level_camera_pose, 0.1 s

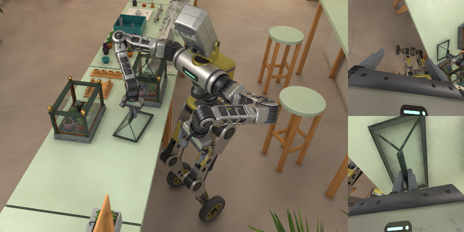R -181 1235 1411, 0 100 0, -94 0 33, 12. L 94 933 883, -16 97 20, -59 -26 77, 110. Base. Camera 1315, 2 66 75, 100 -4 0
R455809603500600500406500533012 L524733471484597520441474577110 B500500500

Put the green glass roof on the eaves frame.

R455806603500600500406500533000
